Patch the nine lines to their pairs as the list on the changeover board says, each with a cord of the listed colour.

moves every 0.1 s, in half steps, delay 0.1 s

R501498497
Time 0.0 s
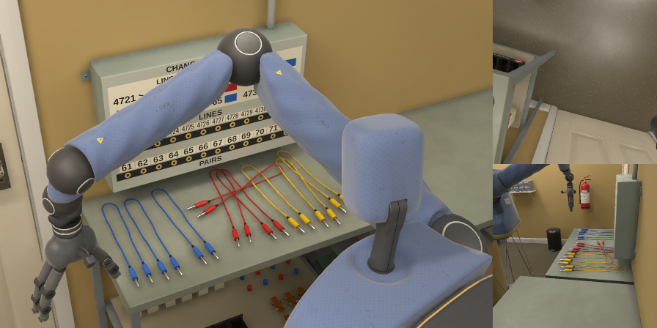C537 R415788509500600499423500436152t500408677i515590678m485590678e504673567

B497500494
B491499479
B483499462
B478499451
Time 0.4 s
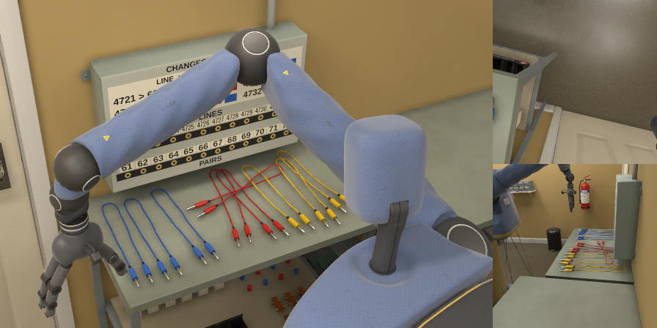C537 R422789516500600499419500441152t500408677i515590678m485590678e515673568

B477499448
B480499454
B486499468
hold
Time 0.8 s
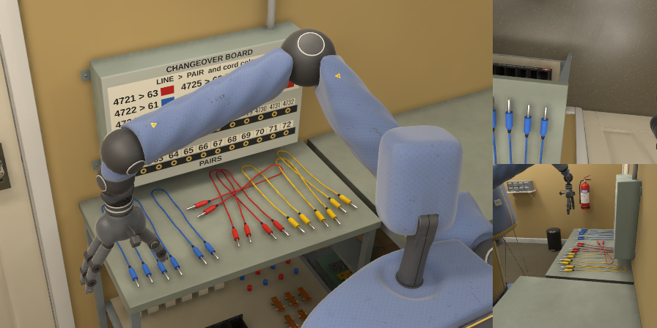C537 R441788528499600499412499452152t500408677i515590678m485590678e539673568

hold
hold
hold
hold
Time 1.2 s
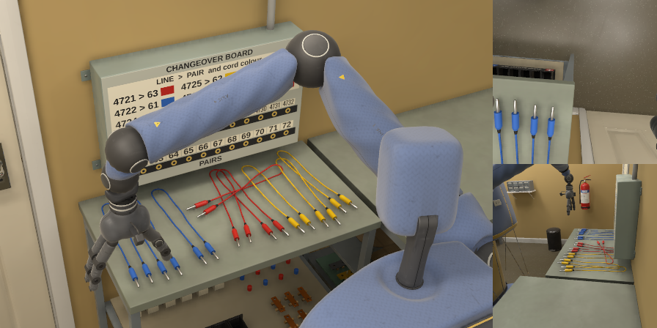C537 R440789529500600499412499452152t500408677i515590678m485590678e539673568

hold
hold
hold
R514486499t500505500i500495500m500495500
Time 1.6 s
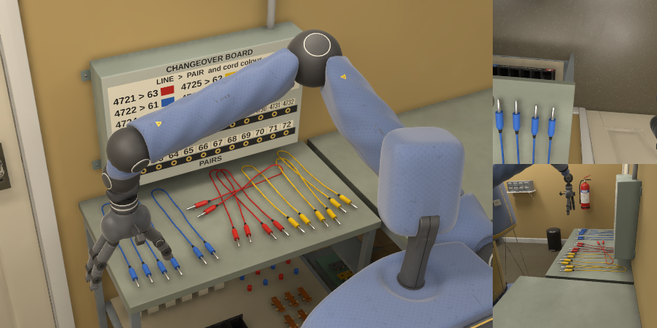C537 R440788528500600499412499452152t500408677i515590678m485590678e539673568

R532470498503500501500t500512500i500488500m500488500e532460498
R553452498505502502500t500511500i500489500m500489500e549432493
R568438497505502502500t500510499i500490499m500490499e564436503
R578428497505502502500t500507499i500497499m500497499e576446513
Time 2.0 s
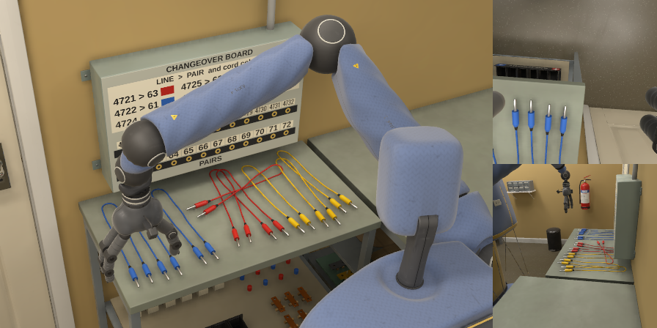C537 R451779528498600502412499453134t500421677i515577678m485577678e550661567

R588418499505502502500t500505500i500496500m500496500e588444515
R597412500505502502500t500500502i500496501m500496501e597440511
R598412498505502502500t500514503i500483502m500483502e600444508
R598412498506502500500t500500501i500498500m500498500e600448501
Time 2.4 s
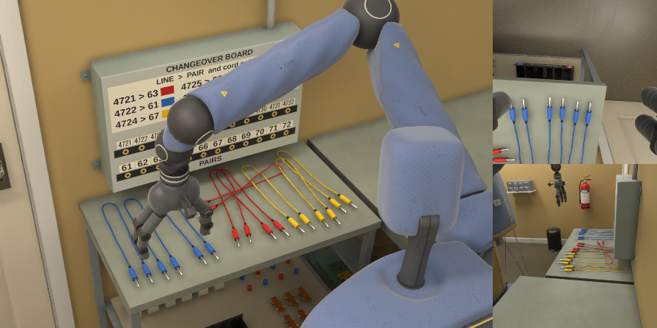C537 R472761528495600507411498454121t500427678i515570679m485570679e572648570

R598410498506502500500t500513501i500491501m500491501e602448496
R598412498506502500500t500494498i500508499m500508499e607450492
R596412498507502501500i500506499m500506499e609452487
R596412498507502501500e610458484
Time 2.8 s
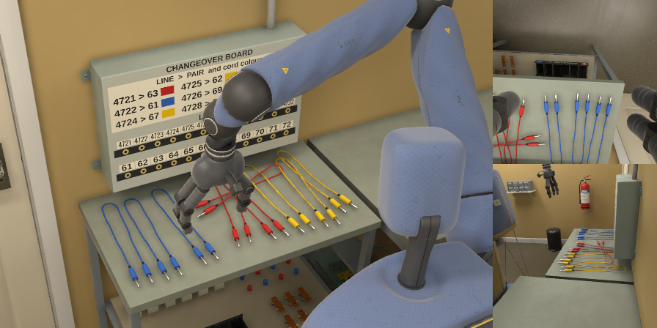C537 R494741529492599513411499455119t500429678i515570679m485570679e596636567

R595410496506502500500t500497499e610462480
R596410498506502500500e613464475
R596410498506504500500e617468471
R598412498506504500500e616474467
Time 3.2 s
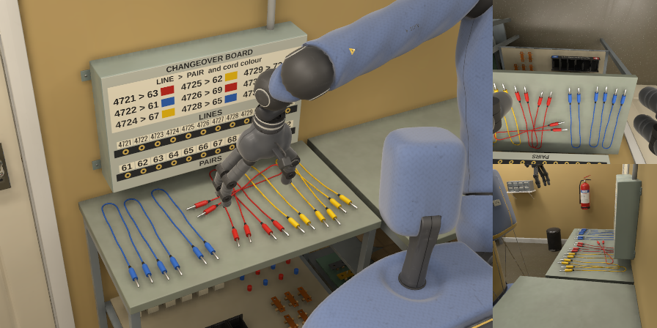C537 R515722529490598518410499457124t500426677i515573678m485573678e622628561

R597412496506502500500e616478462
R594414497506502500500e613482459
R587418498506502500500e606484452
R581422498506502500500e608480436
